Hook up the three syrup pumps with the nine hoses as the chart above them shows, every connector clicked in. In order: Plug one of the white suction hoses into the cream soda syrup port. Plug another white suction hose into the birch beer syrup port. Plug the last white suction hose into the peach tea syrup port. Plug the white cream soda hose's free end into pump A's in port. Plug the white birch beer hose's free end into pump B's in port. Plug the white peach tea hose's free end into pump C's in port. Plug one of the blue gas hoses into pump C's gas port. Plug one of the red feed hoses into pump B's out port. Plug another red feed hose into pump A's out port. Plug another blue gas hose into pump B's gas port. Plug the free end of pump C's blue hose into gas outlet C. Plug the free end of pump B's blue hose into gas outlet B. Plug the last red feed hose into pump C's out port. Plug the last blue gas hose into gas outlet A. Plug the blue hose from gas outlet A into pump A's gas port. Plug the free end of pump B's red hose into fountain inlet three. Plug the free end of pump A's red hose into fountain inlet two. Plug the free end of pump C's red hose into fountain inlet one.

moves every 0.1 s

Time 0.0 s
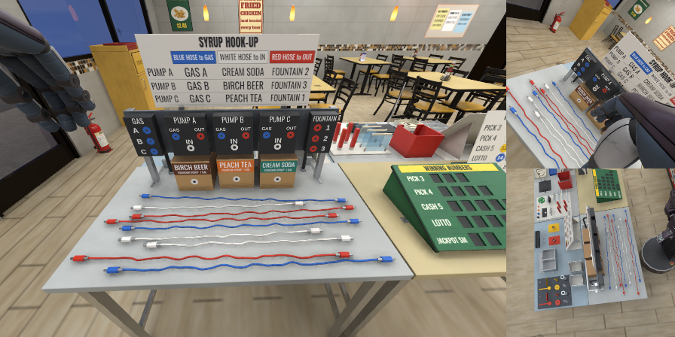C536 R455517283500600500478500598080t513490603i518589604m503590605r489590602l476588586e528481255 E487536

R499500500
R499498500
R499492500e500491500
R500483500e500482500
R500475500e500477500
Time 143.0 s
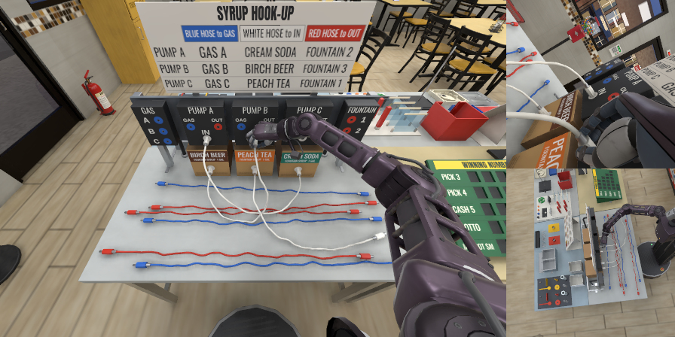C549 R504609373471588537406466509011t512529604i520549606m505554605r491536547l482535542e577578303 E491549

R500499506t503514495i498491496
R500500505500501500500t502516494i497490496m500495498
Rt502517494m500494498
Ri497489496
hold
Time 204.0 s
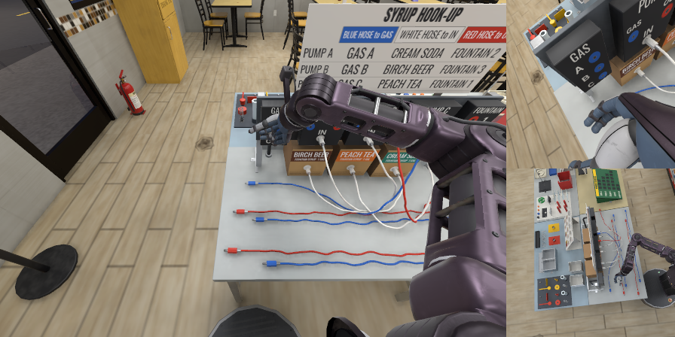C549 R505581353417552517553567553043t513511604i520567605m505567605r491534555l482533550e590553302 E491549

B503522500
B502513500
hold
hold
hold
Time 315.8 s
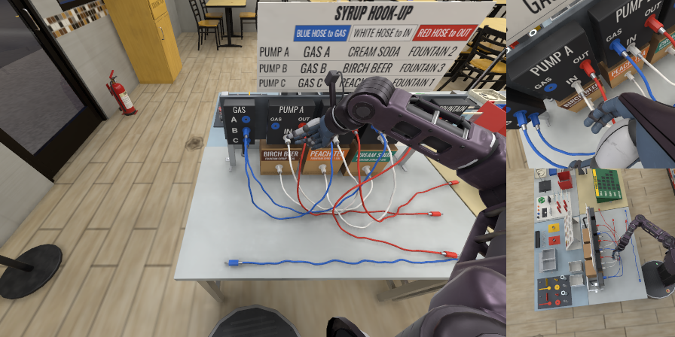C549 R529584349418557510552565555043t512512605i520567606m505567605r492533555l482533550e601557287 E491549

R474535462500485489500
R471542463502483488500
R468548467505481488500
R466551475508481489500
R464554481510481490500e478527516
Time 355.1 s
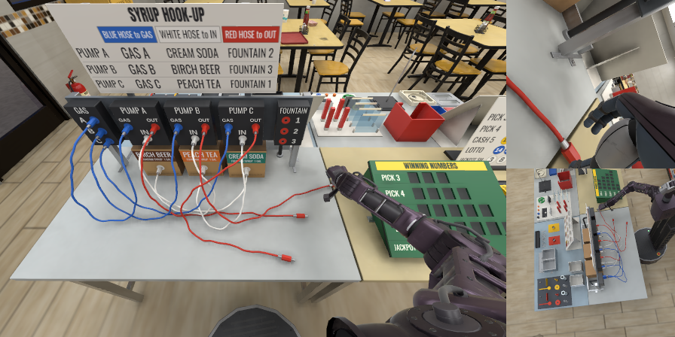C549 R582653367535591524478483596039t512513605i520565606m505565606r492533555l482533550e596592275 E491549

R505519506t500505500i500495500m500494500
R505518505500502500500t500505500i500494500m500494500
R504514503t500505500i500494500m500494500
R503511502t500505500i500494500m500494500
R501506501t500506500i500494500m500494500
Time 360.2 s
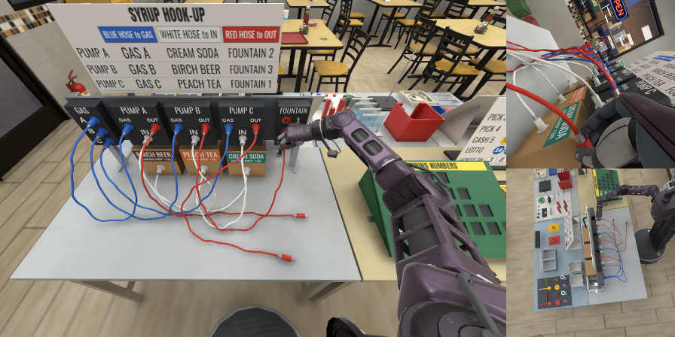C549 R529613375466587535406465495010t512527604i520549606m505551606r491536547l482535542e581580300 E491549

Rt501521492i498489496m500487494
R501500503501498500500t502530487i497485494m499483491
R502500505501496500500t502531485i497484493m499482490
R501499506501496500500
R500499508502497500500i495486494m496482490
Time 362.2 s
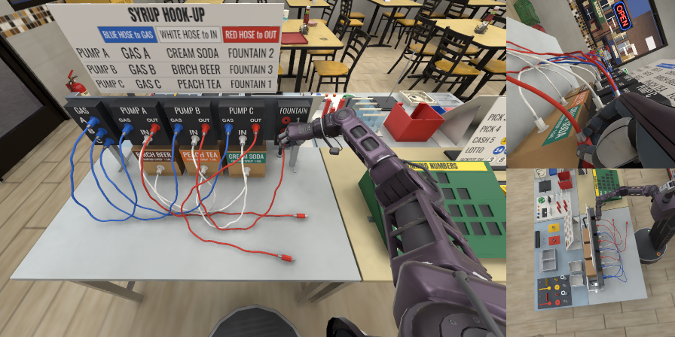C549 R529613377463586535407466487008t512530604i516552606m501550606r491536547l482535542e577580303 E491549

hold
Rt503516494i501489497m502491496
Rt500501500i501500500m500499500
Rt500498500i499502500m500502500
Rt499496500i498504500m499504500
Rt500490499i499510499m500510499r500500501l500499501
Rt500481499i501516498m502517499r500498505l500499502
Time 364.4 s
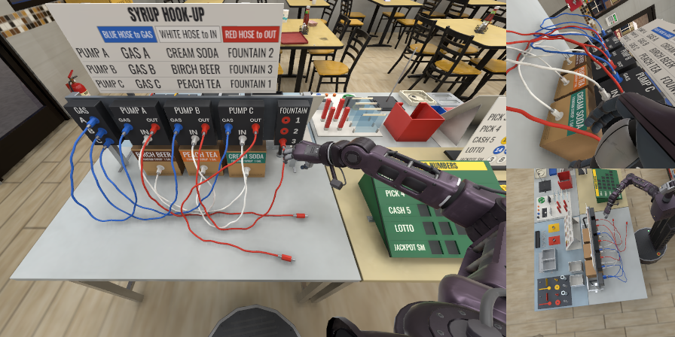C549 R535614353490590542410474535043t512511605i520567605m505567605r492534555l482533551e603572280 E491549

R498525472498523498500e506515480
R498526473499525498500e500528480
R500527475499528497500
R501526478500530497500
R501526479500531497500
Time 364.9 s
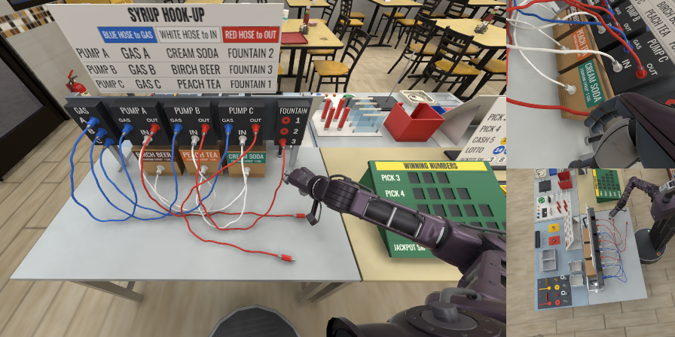C549 R536626341510591540430478568043t513511605i520567605m505567605r492534555l482533550e603585271 E491549

R501526480499531498500
R500526483499531497500
R500527486498531497500
R495522493499526498500e454554480
R498518497499520498500e441561462
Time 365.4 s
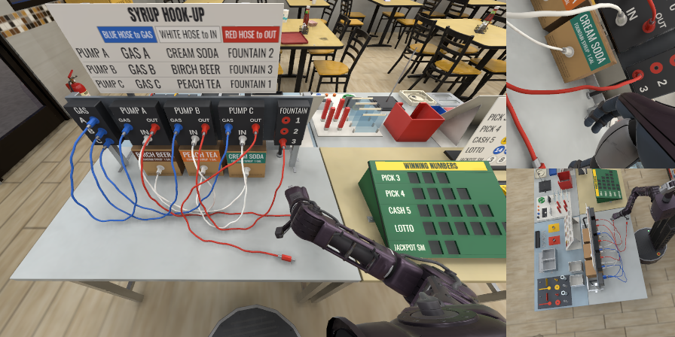C549 R536639333530591527475480595043t513511605i520567605m505567605r492534555l482533550e588607264 E491549

R502517498498516497500e438553458
R504517498498515497500e444536467
R501518500499514498500e450524478
R500522501499514498500e457517484
R499524501499511498500e466511489
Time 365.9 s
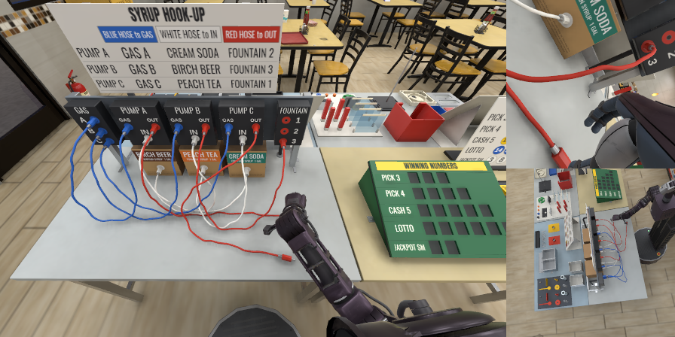C549 R538648333539591516500482598043t513511605i520567605m505567605r492534555l482533550e562625249 E491549

R499516501e480506494
R499506500500502499500e492502498
hold
hold
hold
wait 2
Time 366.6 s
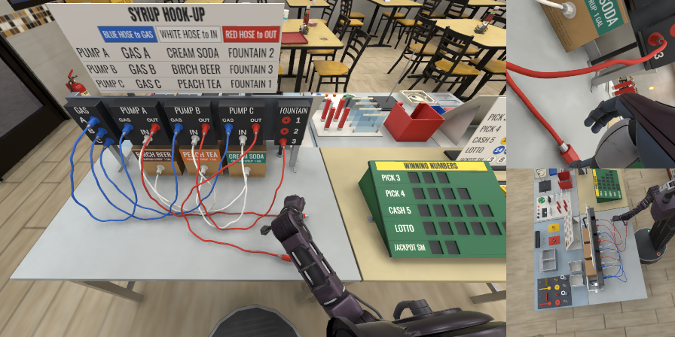C549 R538651333540590515503483598043t513511605i520567605m505567605r492534555l482533550e557627247 E491549

R499501501
hold
hold
hold
R503507501t500505500i500495500m500495500e496501495
R507515503e493502492
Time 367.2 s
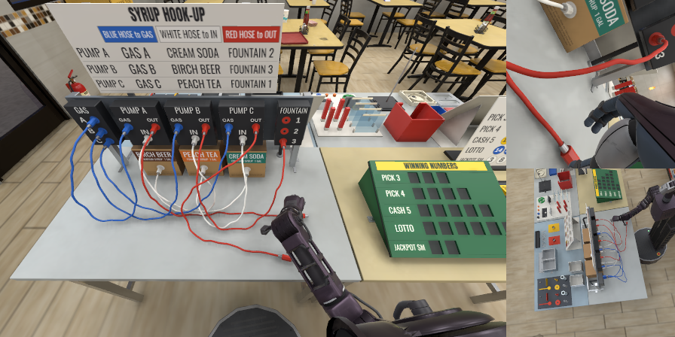C549 R538652333540590515503482598041t513512605i520566605m505566605r492534555l482533550e556627247 E491549

R508520503t500505500i500495500m500495500e495501493
R507518503t500505500i500495500m500495500
R505515502t500505500i500495500m500495500
R504512501t500505500i500495500m500495500
R502506500t500506500i500495500m500495500
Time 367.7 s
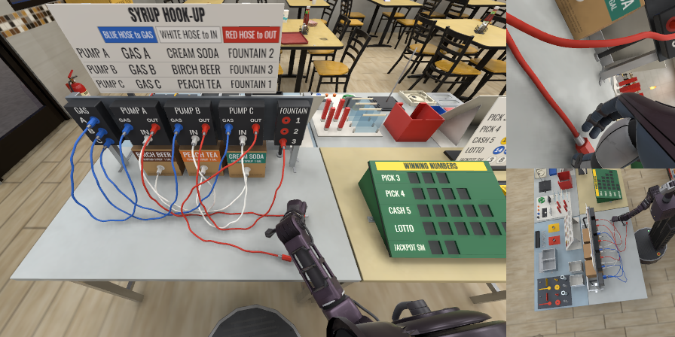C549 R542660335540590515503483598026t513520605i520559605m505559605r492534555l482533550e555627245 E491549

Rt501505500i500495500m500495500
Rt501505500i500495500m500495500
R500502501t501506500i500495500m500495500
Rt501506500i500495500m500495500
Rt501501500i500495500m500500499
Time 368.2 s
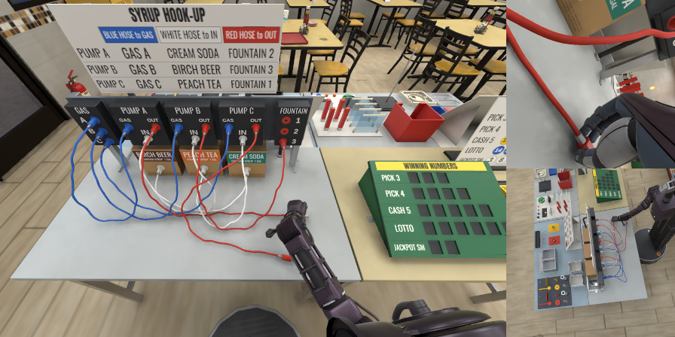C549 R542661335540590515503482598013t511526605i520551606m505552606r492534555l482533550e556627245 E491549

Rt502506498i500498499m500497498
Rt503513496i499496498m500494497r500500499l500500499
Rt503519493i498494497m499490496r500500497l501500498
R500499500t503520493i498492497m499489496
R500494500r500500498l501500498e500493500
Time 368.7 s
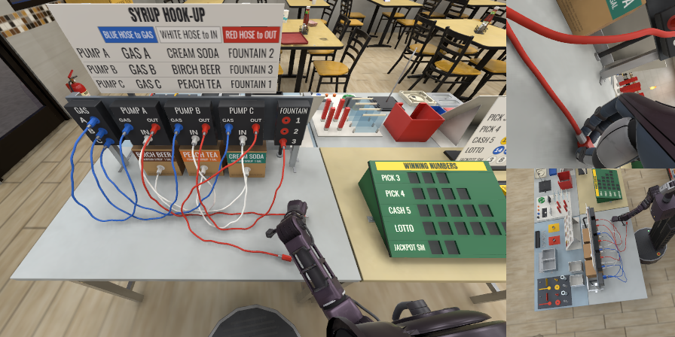C549 R542661335540590515503483598010t512528604i520550605m505552605r492534553l483533548e556627245 E491549

R499485500t503516495i499493498m500491497r500500498l501500498e500485500
R499477500t502514496i499494498m500493497r500500498e500479500
R499472499r500500498l500500498e501478501
R499473500t501514496r500500498l500500498e501478500
R499477500r500500498l500500498e500478500
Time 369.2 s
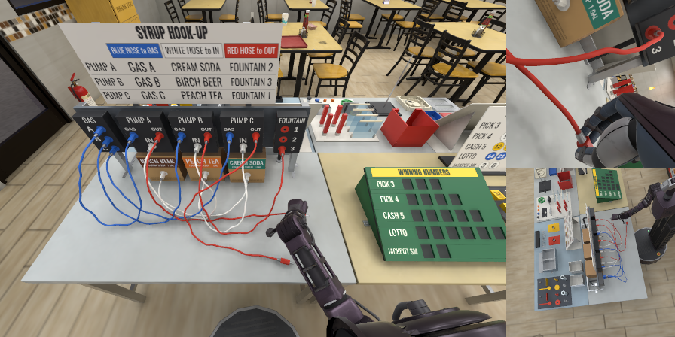C549 R542659335540590515503482598011t512527605i520550605m505552606r492534550l483533545e556628245 E491549

R499478500e500478500
R499479500t500514495r500501498l500501499e500478500
R499479500e500478500
R499479500e500478500
R499477500e500478500
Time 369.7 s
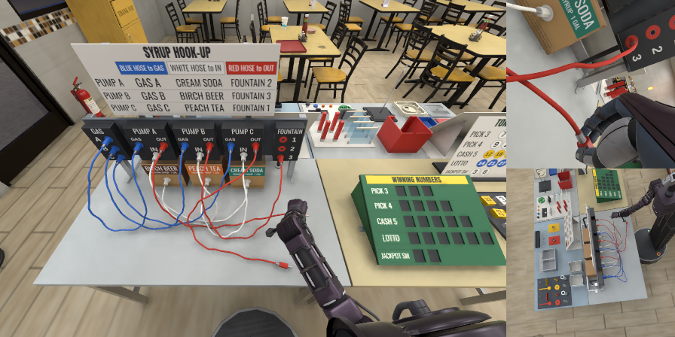C549 R542660335540590515503483598011t511527605i520550605m505552606r492535548l482534544e556628245 E491549

R499481500m500492497r499501499l500501499e500478499
R499487500e500481499
hold
hold
hold
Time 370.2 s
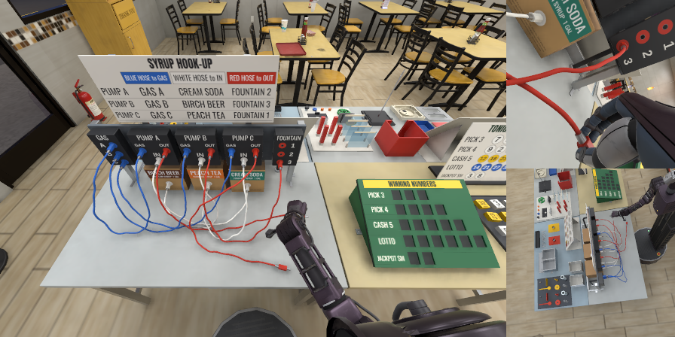C549 R542662335540590515503482598011t511527605i520550605m506552606r491536547l482535543e555627245 E491549

hold
hold
R496490505495491501500
R492481511491480502500
R491475515490474503500
R491475517490473504500t501516495i499493498m499491496
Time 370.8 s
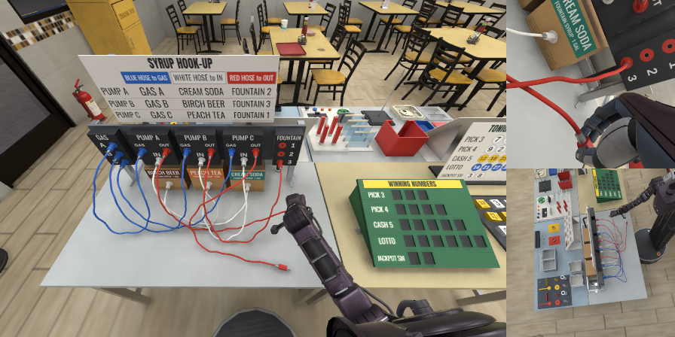C549 R540656338535593515482492598011t511527605i520550605m506552606r491536547l482535543e563624252 E491549

R490474517492472505500t501518494i499492497m499490496
R489473517494471506500t501519493m499489495
R489473517497471508500
R491473517498471509500
R491474517500472509500
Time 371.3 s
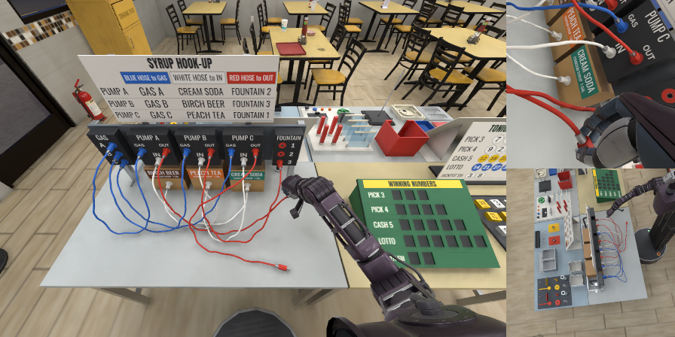C549 R535643347517597519438496578010t511528605i520550605m505552606r491536547l482535543e577614266 E491549

R492475517503472509500
R491476517505472510500
R492477517507473510500
R493479517509473509500
R494482518511474508500
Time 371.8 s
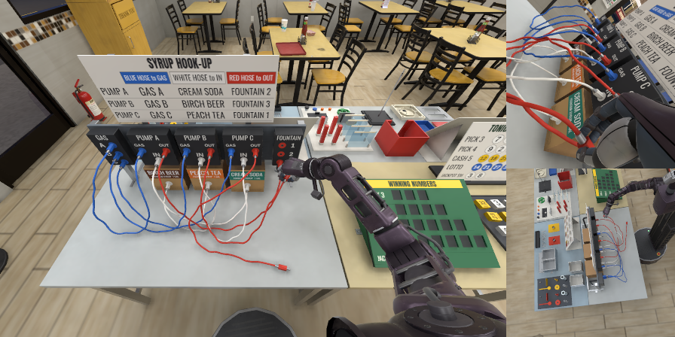C549 R530632356491595530410479539010t511528604i520549605m505552606r491536547l482535543e583604277 E491549

R496489521512474507500
R498495524513475507500
R499499525512481505500
R499500524509487503500
R499500515505493501500
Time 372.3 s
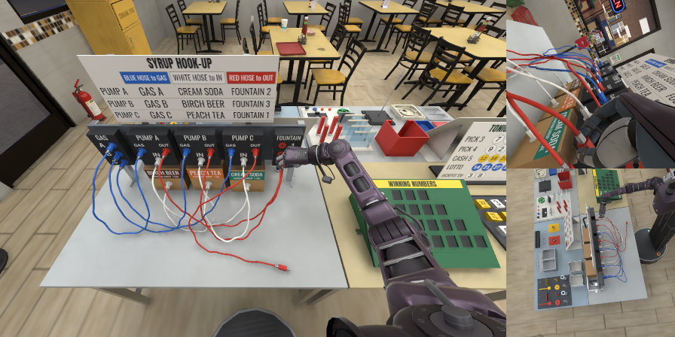C549 R529629368469586540406466500010t511528604i520549605m505552606r491536547l482535543e575600288 E491549

hold
Rt502516495i499493498m500491496
Rt502513496i499495498m500492497
hold
hold
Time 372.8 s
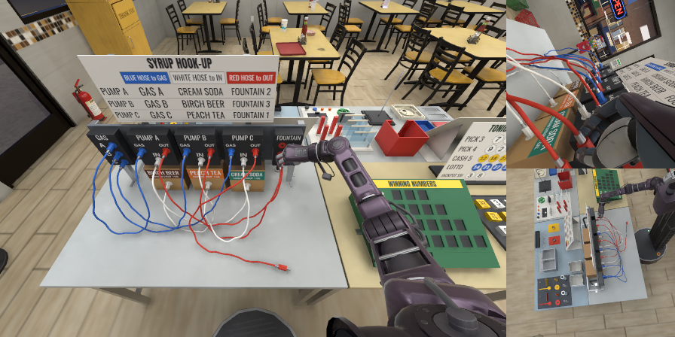C549 R529629370467585541406466497011t511527605i520550605m505552606r491536547l482535543e574600290 E491549

hold
R499499498
hold
hold
hold
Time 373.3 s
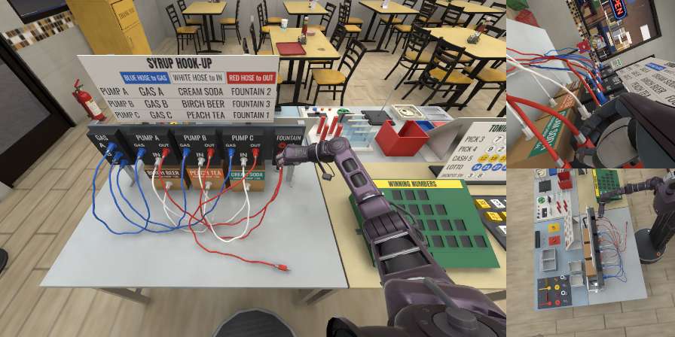C549 R529629370468585541406466497011t511527605i520550605m505552606r491536547l482535543e574600290 E491549

hold
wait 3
R499498503497500500500
R500498507494499500500
R500498508495499500500t501514495i499494498
R499499505
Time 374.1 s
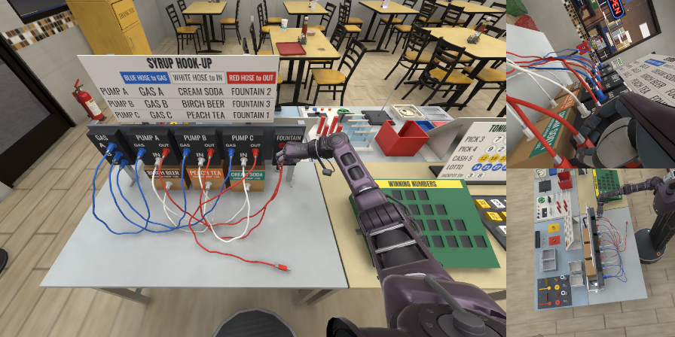C549 R529629372467588535406465498011t511527605i520550605m505552606r491536547l482535543e572597294 E491549

R499499504t501514496
R499498504
R500499506
R499499508
Rt501515495m500491496
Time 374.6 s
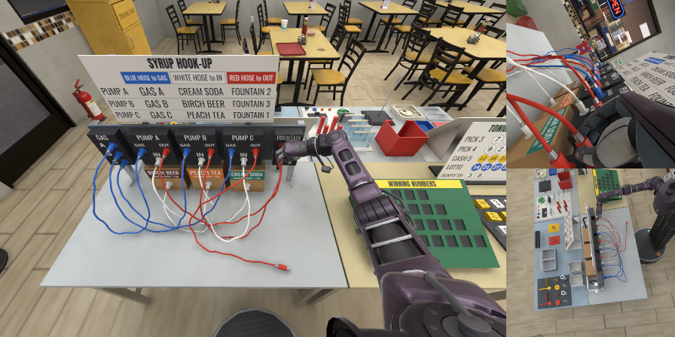C549 R529629375467588535406466497010t512528605i521550605m505551606r491536547l482535543e569595298 E491549

R500498504t500516494i498492497
Rt499518493i497491497m499490495
R500499503
hold
hold
hold
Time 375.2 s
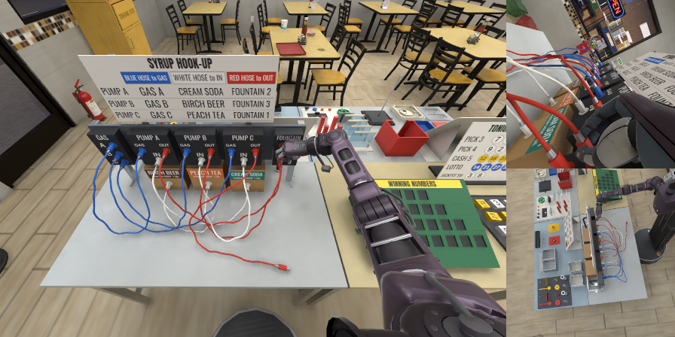C549 R529629375467588535406466497009t512528604i520550605m505551605r491536547l482535543e569595298 E491549

R501499503502498500500t501521492i498489496m500488495
R501499504504496500500t503529486i498485494m499484492
R501499506505496500500t503530485i497484493m499483491
R501499508503497500500
R501499509502497500500i496483492m501483491
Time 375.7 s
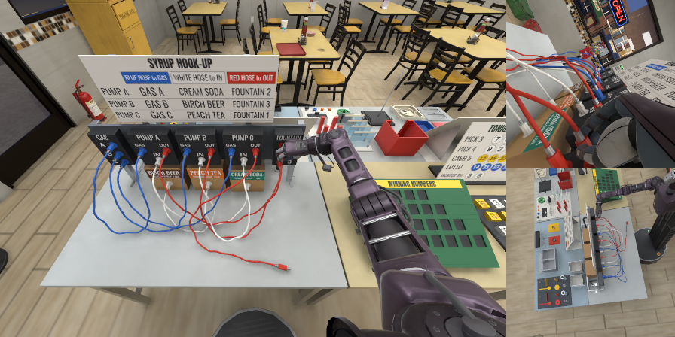C548 R529629377465586537407466490008t513530604i519551605m503551605r491536547l482535543e567593301 E491549

R502500512
R502501513502499499500t500528487i498481492
R502502513502499499500t503530485i498482493m498483491
R501502513502499500500
R500501510501498500500
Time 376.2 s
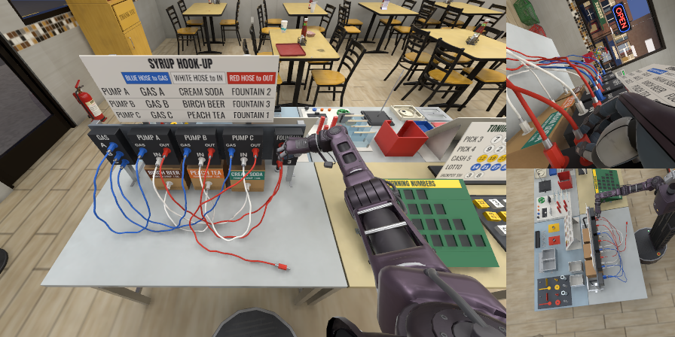C548 R530629379463586536407466486007t514532604i522552606m503552606r491536547l482535543e564589306 E491549

R500501510501498500500
R500501510
R500502507500503499500e509503495
R498501501499506499500e520515484
R497501498499506500500
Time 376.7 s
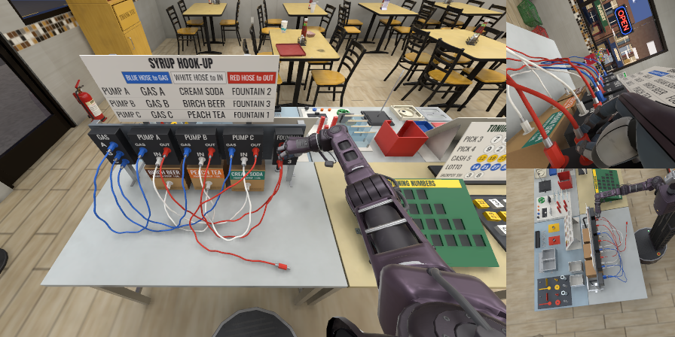C548 R531628379464586537407467485006t514533604i521554606m499551606r491536547l482535543e566588305 E491549

R497501497499505501500
hold
hold
R498501499
hold
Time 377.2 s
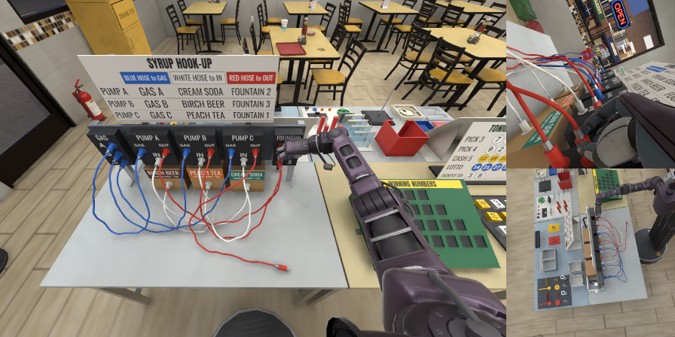C549 R530629377464585538407466489006t513533604i520553606m499551606r491536547l482535543e568591300 E491549

hold
hold
Rt502515494i499490497m504491496
Rt501500500i500500501m500499500
Rt500498500i500502500m499502500
Rt500497500i499504500m498504500
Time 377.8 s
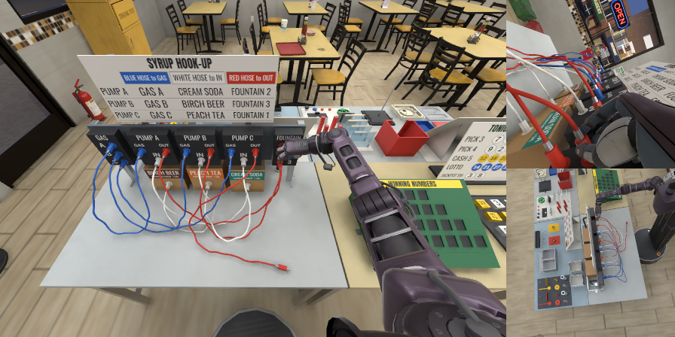C549 R530629377464585538407466489010t513531604i520555607m499551606r491536547l482535543e568591300 E491549

Rt500489500i500510499m499511500r500500501l500500501
Rt500479499i500517498m501518499r500499504l501498502
Rt500482500i500510499m503512500r500499503l500499504
Rt500490500i500503499m505505499r500499505l500499503
Rt500498500i500498500m504500500r500499504
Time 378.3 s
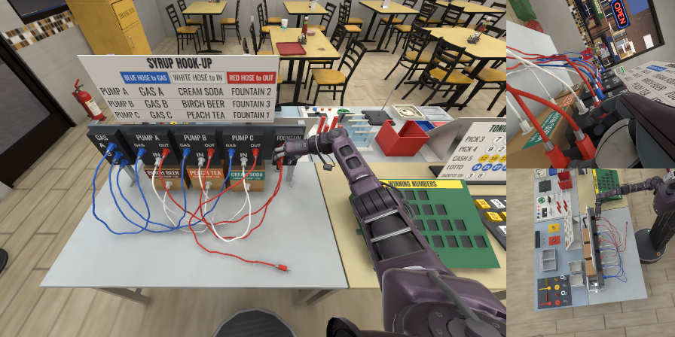C549 R530629377464586538407466489044t513511604i520569605m501568605r491534551l482533546e568591300 E491549

Rm504499500r500499504l500500501
Rm502500500r500500502l500500501
Rl501500501
R502493496r500500501l501500501
R506482491l500500501e519498492
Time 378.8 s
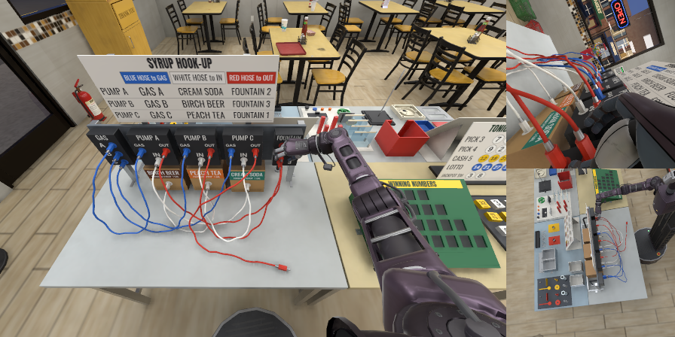C549 R530628376464586538407466489043t513511604i520567605m505567605r491534555l482533548e569591300 E491549

R511473485499506499500l500500501
R513468478498515499500l500500501
R515469472498522499500
R519473469498526499500l501500501
R523479468497528500500
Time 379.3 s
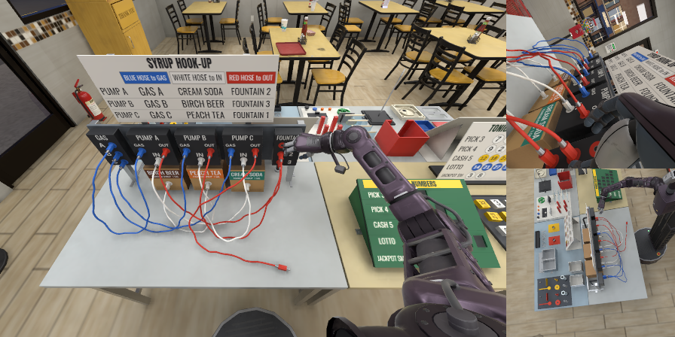C549 R538615366478588543406469516043t513511604i520567605m505567605r491534556l482533549e590591284 E491549

R527483469497529500500
R529486470497528500500
R529488472497526499500
R522491478498520500500
R510495489499511500500
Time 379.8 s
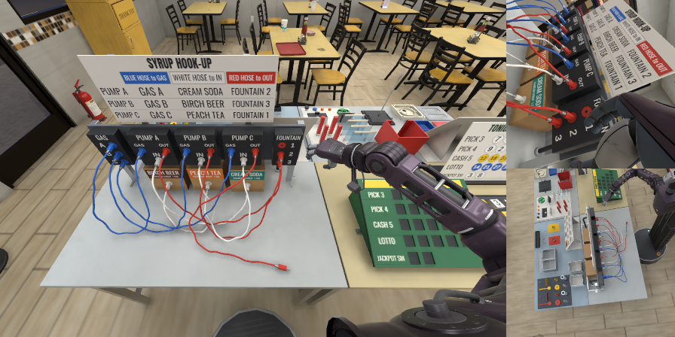C549 R553608352500589545423471557043t513511604i520567605m505567605r491534556l482533550e608578266 E491549

R502499497
hold
hold
hold
hold
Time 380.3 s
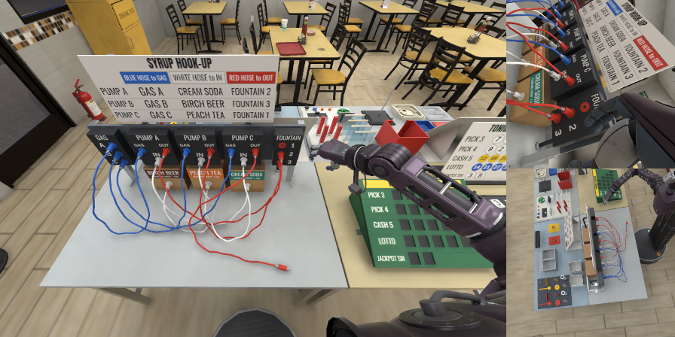C549 R554608351501590544425471559043t513511604i520567605m505567605r491534556l482533550e609578264 E491549

B500503500
B502511500
B504525500
B506539500
B507550500
